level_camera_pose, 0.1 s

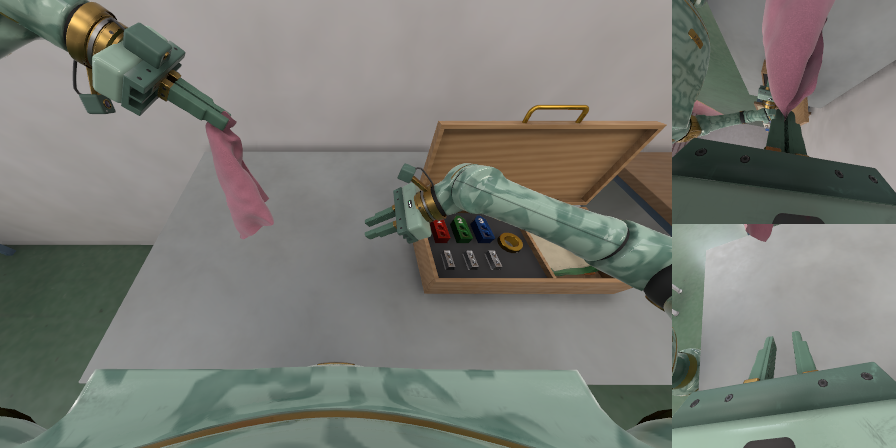R 80 417 287, -74 67 6, 7 -1 100, 24. L -177 183 329, 75 67 -3, 4 -1 100, 2. Base. Head 0 54. Camera 591, 0 81 58, 100 0 0
R520604322426567506507499600024 L456546332575567497504499600002 B500500500 E500500

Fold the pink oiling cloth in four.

R520604322426567506508499600024 L456546332575567497504499600000 E499500
